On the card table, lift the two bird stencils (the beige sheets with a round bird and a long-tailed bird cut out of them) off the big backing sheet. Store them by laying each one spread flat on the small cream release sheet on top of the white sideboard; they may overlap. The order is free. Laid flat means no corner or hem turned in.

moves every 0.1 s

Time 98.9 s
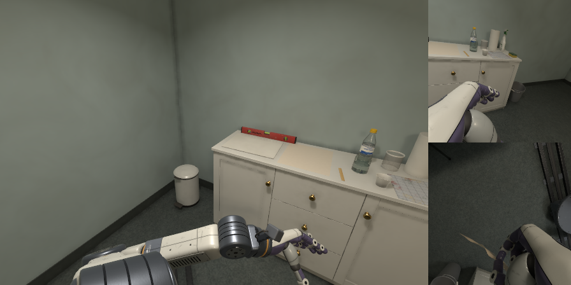C524 R701593175560553560462585462000t520539606i520550608m506545563r490543556l478542551e604557135 L560616326565562457437513423096t515512623i521394624m504394625r487393622l472396602e434617325 E560524

B504513502
B503509501
hold
B501503501
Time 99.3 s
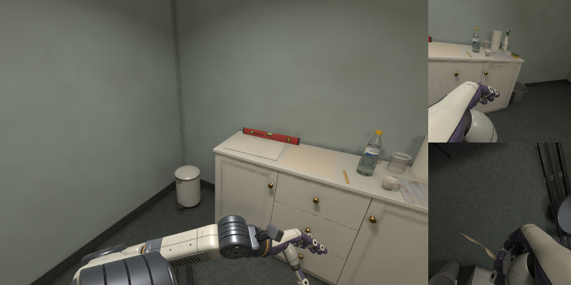C524 R701593175560553560462585462000t520539606i520550608m506545563r490543556l478542551e604557135 L560616326565562457437513423096t515512623i521394624m504394625r487393622l472396602e434617326 E560524

B501505501
B503510502
B505515502
B506520503
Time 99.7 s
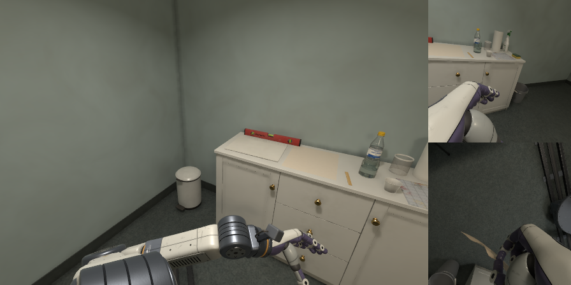C524 R701594176560553560462585463000t520539606i520550608m506545563r490543556l478542551e604557137 L560616326565563457437513423096t515512623i521394624m504394625r487393622l472396602e434617327 E560524

B507524504
B509529505
B510533506
B511537506
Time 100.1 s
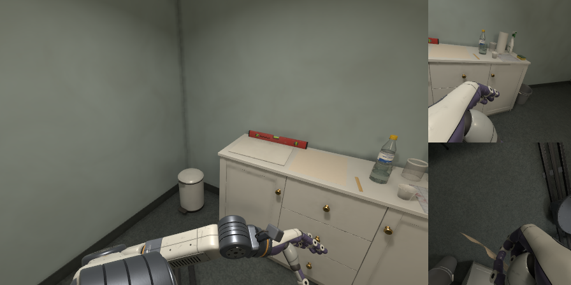C524 R701594176560553560462585463000t520539606i520550608m506545563r490543556l478542551e604557136 L560616326565563457437513423096t515512623i521394624m504394625r487393622l472396602e434617326 E560524

B513540507
B515545508
B516548508
B517552509
